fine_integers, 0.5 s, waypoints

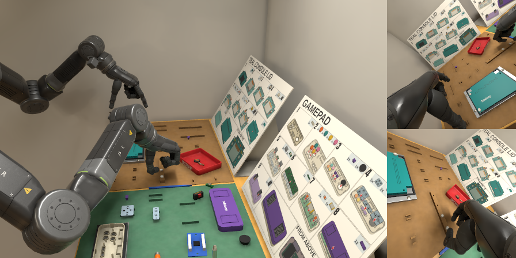R 505 -55 27, 0 0 -100, 92 39 0, 9, tips 17 28 106, 18 62 107, 6 43 74, -10 40 66, -22 38 60. L 480 248 129, 0 0 -100, -96 29 0, 72, tips 15 12 123, 16 -106 123, 7 -43 75, -10 -41 66, -21 -38 59. Base. Camera 279 -889 538, 33 85 -41, 93 -36 -1
50527,-5525,2684,-17374,-26167,-22,899,1739,2850,10642,1796,6153,10735,642,4344,7396,-1019,4004,6609,-2158,3848,5955,47986,24768,12949,-18656,25266,11,7189,1475,1231,12293,1557,-10586,12337,663,-4328,7451,-961,-4055,6625,-2113,-3850,5919,0,0,0

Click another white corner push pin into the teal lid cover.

50572,-5670,2665,-17373,-26166,-31,799,1735,3047,10623,1799,6340,10726,642,4360,7460,-995,4020,6541,-2092,3877,5872,47901,24798,13016,-18654,25268,8,7183,1479,1244,12318,1576,-10643,12310,664,-4330,7462,-962,-4053,6636,-2096,-3835,5867,1,-3,-1
